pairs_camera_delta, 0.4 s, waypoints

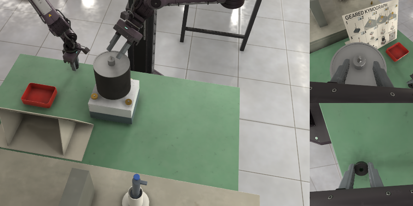R -415 -193 1668, -3 59 80, -27 77 -58, 27. L -163 -206 1288, -58 79 19, -69 -60 41, 50. Base. Camera 2025, 4 -60 -80

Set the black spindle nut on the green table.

R: position x=+0 y=+10 z=+14 rotation rx=-0.2 ry=+0.0 rz=-0.2 grip=-11 | L: position x=+1 y=+0 z=+0 | base forward=+0 left=+0 turn_left=+0.0
